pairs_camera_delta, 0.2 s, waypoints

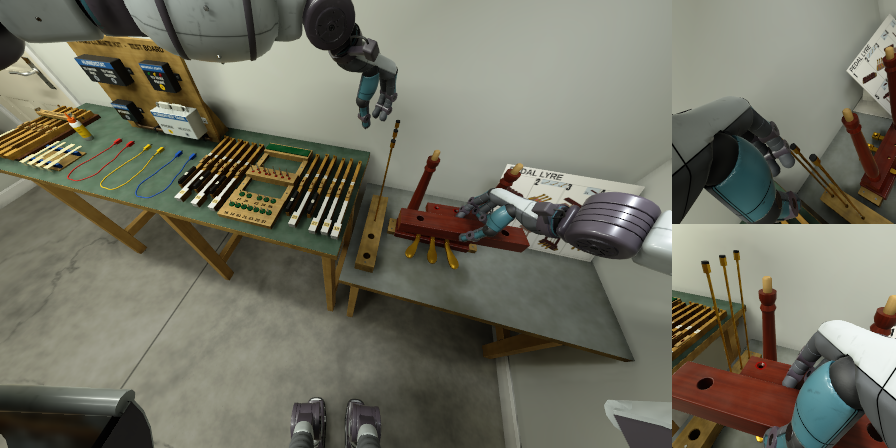R 337 1 589, -48 44 76, 21 -78 59, 33, tips 21 20 153, 22 92 154, 9 56 78. L 94 -271 564, 6 56 83, -72 60 -35, 30, tips 22 -33 154, 33 -83 155, 9 -83 155. Base. Camera 790, 0 -59 -81

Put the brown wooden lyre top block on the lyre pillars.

R: position x=+12 y=-51 z=-20 rotation rx=+0.2 ry=-0.6 rz=+0.0 grip=-15 thumb thumb_x=+2 thumb_y=+27 thumb_z=-5 index index_x=+4 index_y=-27 index_z=-6 middle middle_x=+0 middle_y=+0 middle_z=+0 | L: position x=+0 y=+0 z=+0 grip=-1 thumb thumb_x=+0 thumb_y=+0 thumb_z=+0 index index_x=+0 index_y=+0 index_z=+0 middle middle_x=+0 middle_y=+0 middle_z=+0 | base forward=+0 left=+0 turn_left=+0.0
